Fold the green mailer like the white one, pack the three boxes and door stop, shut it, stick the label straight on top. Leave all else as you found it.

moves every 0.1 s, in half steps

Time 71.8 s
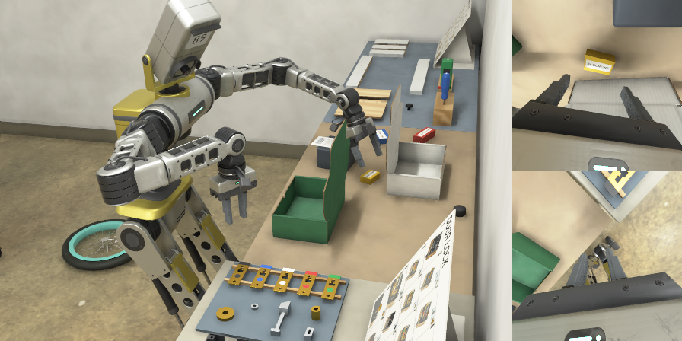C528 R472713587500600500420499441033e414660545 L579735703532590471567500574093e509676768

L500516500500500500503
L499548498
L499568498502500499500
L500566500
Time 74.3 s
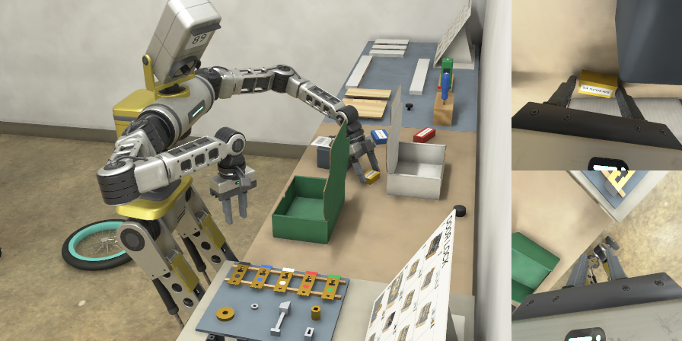C528 R472713587500600500420499441033e414660545 L579750703533590471567499574072e509681766

hold
L500500500500500500497
hold
L500500500500500500497
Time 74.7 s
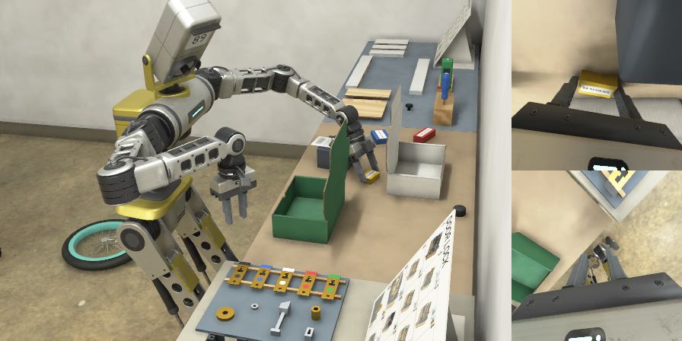C528 R472713587500600500420499441033e414660545 L579750703533590471567499574066e509681766

hold
L500500500500500500497
hold
L500500500500500500497
hold
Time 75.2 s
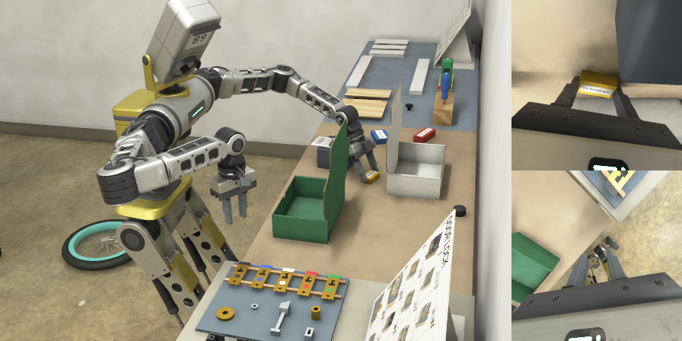C528 R472713587500600500420499441033e414660545 L579750703533590471567499574059e509681766

L500500500500500500497
L500500500500500500497
L500500500500500500497
L500500500500500500497
L500500500500500500497
L500478500500500500497
L500436500500500500497
L494402502500502500497
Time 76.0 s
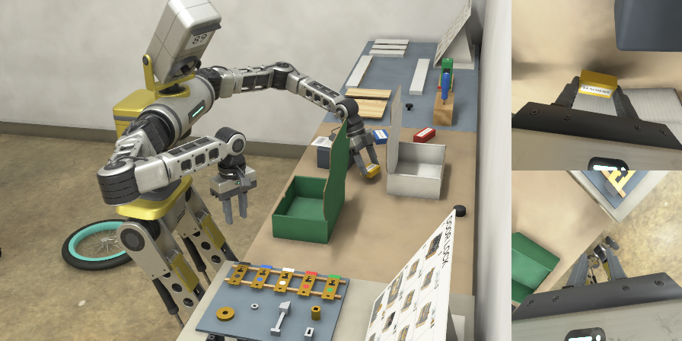C528 R472713587499600500420499441033e414660545 L579741703533590471567499574059e509679767

L480398504500506500497
L452418512500514500497
L415454524500524500497
L386484533498532501497
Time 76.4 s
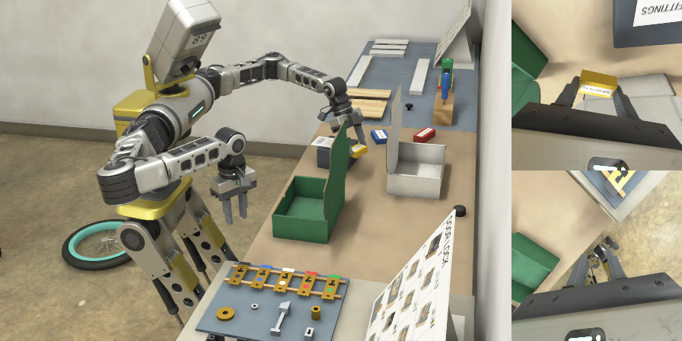C528 R472713587499600500420499441033e414660545 L565726707529590467576499564059e502673776

L374498535500534503497
L380500511501536502497
L394502470500540500497
L416504430498540501497e513496491
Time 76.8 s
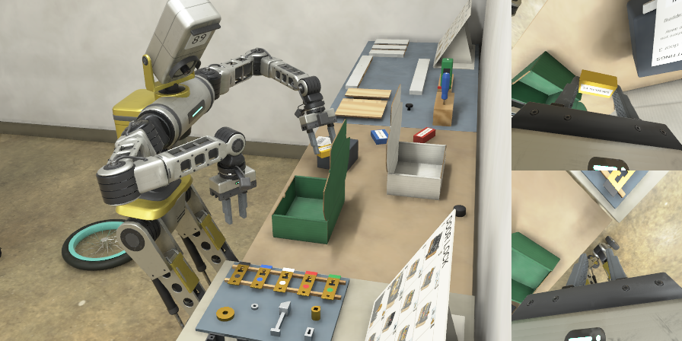C528 R472713587500600500420499441033e414660545 L543726707520590461590499544059e489672787

L438504398500538503497
L453500382501536502500
L457500376500536500500
L456500379498534501500
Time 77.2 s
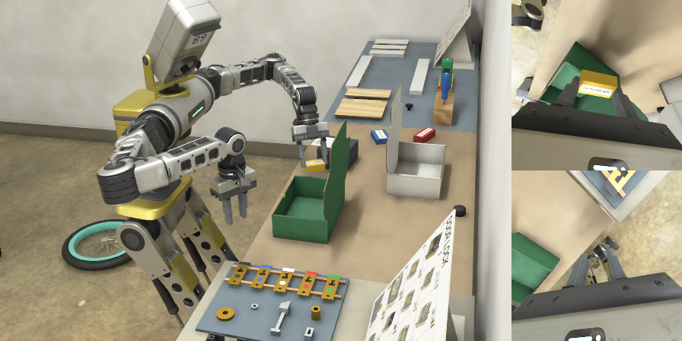C528 R472713587500600500420499441033e414660545 L530727680506590457599500514059e504673775

L456500379498534501500e569506406
L458500378500534500500e564502394
L458500378500534500500
L458500381499534498500
